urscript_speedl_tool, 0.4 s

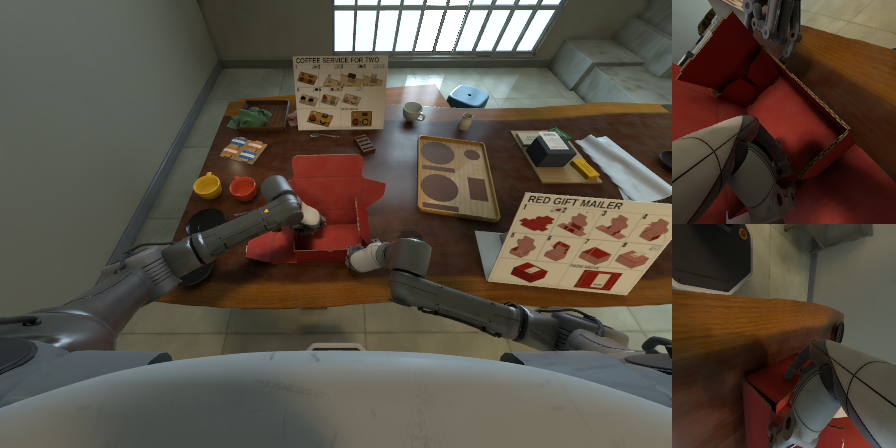R 80 675 339, 0 65 76, -86 39 -33, 42, tips 12 10 130, 16 91 132, 7 47 80, -11 44 71. L -115 728 433, -31 94 11, -95 -31 -7, 0, tips 16 -28 127, 22 -43 127, 5 -40 108, -18 -123 128. Base. Head 0 57. Camera 757, 0 84 54, 100 0 0

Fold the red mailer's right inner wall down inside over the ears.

speedl(in_tool([-0.021, 0.034, -0.011, 0.06, 0.03, 0.00]), a=5) # right
rq_move(154) # right
set_thumb([0.000, 0.000, 0.000]) # right
set_index([-0.001, -0.002, -0.002]) # right
set_middle([0.000, 0.000, 0.000]) # right
set_ring([0.000, 0.000, 0.000]) # right
speedl(in_tool([0.000, 0.001, 0.001, 0.00, 0.00, 0.00]), a=5) # left
rq_move(255) # left
set_thumb([0.000, 0.000, 0.000]) # left
set_index([0.000, 0.000, 0.000]) # left
set_middle([0.000, 0.000, 0.000]) # left
set_ring([0.000, 0.000, 0.000]) # left
set_base([0.000, 0.000, 0.000])
set_head([0.00, 0.00])
